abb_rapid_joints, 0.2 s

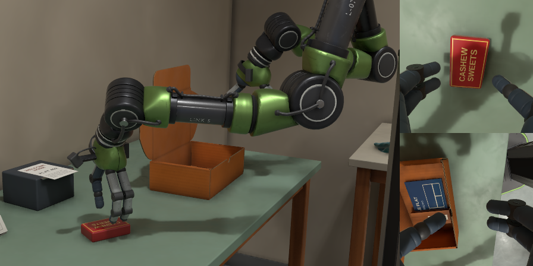R joints -38 -30 141 -31 -86 -130, 287 -127 171, -2 1 -100, -96 28 2, 48, tips 0 -33 129, 12 31 131, -12 32 131. L joints 13 9 85 36 -76 115, 557 268 52, 0 0 -100, 66 -75 0, 68, tips 0 43 142, 12 -41 144, -12 -42 144. Torso joints 711. Base. Camera 266 1306 455, 11 -97 -22, -99 -11 3
T_ROB_R: MoveAbsJ [-38.3,-29.7,140.9,-30.7,-86.4,-130.3], vmax, fine, tool0;
T_ROB_R: g_MoveTo 47.6;
T_ROB_R: Set_thumb [0.0,-33.0,129.3];
T_ROB_R: Set_index [11.5,31.4,130.7];
T_ROB_R: Set_middle [-11.5,31.9,130.5];
T_ROB_L: MoveAbsJ [13.1,9.0,85.2,35.7,-75.6,115.0], vmax, fine, tool0;
T_ROB_L: g_MoveTo 67.6;
T_ROB_L: Set_thumb [0.0,43.1,142.5];
T_ROB_L: Set_index [11.5,-41.4,143.7];
T_ROB_L: Set_middle [-11.5,-41.7,143.7];
Set_torso [710.6];
Set_base [0.0,0.0,0.0];

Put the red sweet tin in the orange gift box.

T_ROB_R: g_MoveTo 47.7;
T_ROB_R: Set_thumb [0.0,-33.0,129.2];
T_ROB_R: Set_index [11.5,31.7,130.4];
T_ROB_R: Set_middle [-11.5,32.0,130.4];
T_ROB_L: MoveAbsJ [13.5,10.0,80.5,36.5,-72.8,112.3], vmax, fine, tool0;
T_ROB_L: Set_thumb [0.0,43.7,142.6];
T_ROB_L: Set_index [11.5,-42.3,144.2];
T_ROB_L: Set_middle [-11.5,-41.9,143.9];
Set_base [0.0,0.1,0.0];
